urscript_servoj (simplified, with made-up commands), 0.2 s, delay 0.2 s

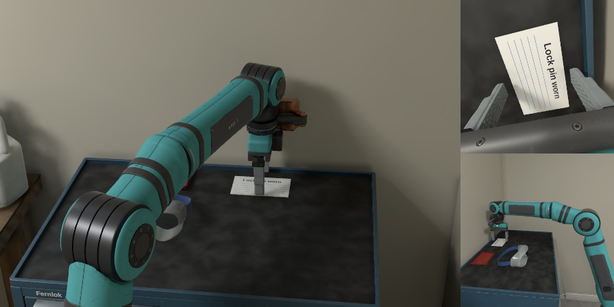R joints -71 18 74 0 87 71, 311 744 25, 0 0 -100, 0 100 0, 87. Camera 473 -690 905, -14 86 -49, 99 14 -3
servoj([-1.2462, 0.3228, 1.2879, 0.0009, 1.5259, 1.2462])
rq_move(54)

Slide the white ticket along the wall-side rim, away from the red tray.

servoj([-1.2476, 0.3217, 1.3126, 0.0004, 1.5022, 1.2476])
